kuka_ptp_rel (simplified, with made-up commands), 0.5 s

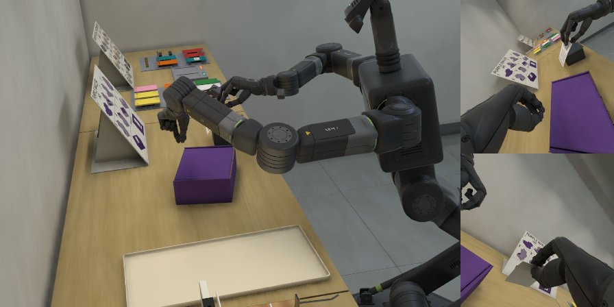R joints 94 70 -89 134 -1 -57 90, 552 -226 987, 76 8 -65, 64 7 76, 0, tips 15 40 123, 23 50 125, 6 54 123, -10 43 56, -22 42 51. L joints 98 24 -65 62 101 -71 -28, 646 61 987, 2 -17 -98, -44 88 -17, 0, tips 16 -45 123, 24 -53 125, 6 -50 125, -10 -41 60, -21 -40 55. Torso joints 183. Base. Camera 319 1759 1643, 10 -92 -38, -99 -8 -8

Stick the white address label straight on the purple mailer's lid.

R: PTP_REL {A1 -0.21, A2 -23.31, A3 0.16, A4 -5.11, A5 -0.15, A6 -20.62, A7 -0.70}
L: PTP_REL {A1 -0.17, A2 0.03, A3 -0.04, A4 0.07, A5 -0.03, A6 0.10, A7 -0.01}
SET_torso({t1 1.0})
